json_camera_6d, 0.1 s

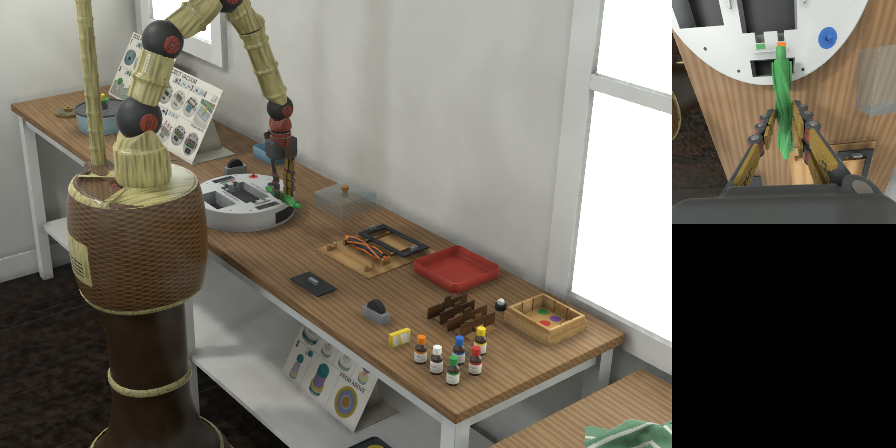R -169 -105 3213, 1 91 42, 81 -25 52, 28. Base. Camera 1400, 0 -91 -42
{"arm": {"position": [-0.169, -0.105, 3.213], "rotation": [-0.579, -0.334, 0.743, 0.815, -0.248, 0.524], "gripper": 0.028}, "base": [0.000, 0.000, 0.000]}

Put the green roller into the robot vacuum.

{"arm": {"position": [-0.206, -0.121, 3.248], "rotation": [-0.579, -0.345, 0.739, 0.815, -0.247, 0.524], "gripper": 0.017}, "base": [0.000, 0.000, 0.000]}
